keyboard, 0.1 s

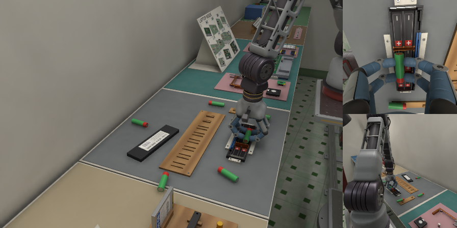R 252 558 841, 3 100 6, -91 1 42, 12, tips 18 -15 130, 18 14 130, -18 14 130, -18 -14 130. Base. Camera 583, 0 49 87, 100 0 0

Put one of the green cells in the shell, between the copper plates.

> a1 s2 x12
